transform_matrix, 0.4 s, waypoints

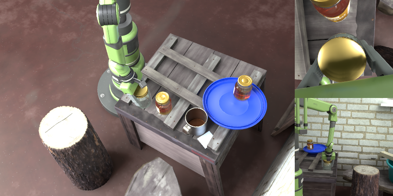R 359 62 534, 19 35 -92, 86 -50 -1, 77. Camera 1054 43 1756, -49 3 -87, 11 99 -3
matrix: 0.468 0.864 0.186 0.359 0.792 -0.503 0.347 0.062 0.393 -0.015 -0.919 0.534; gripper: 0.077

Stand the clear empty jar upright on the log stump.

matrix: 0.487 0.852 0.191 0.360 0.783 -0.523 0.338 0.044 0.388 -0.015 -0.921 0.598; gripper: 0.067
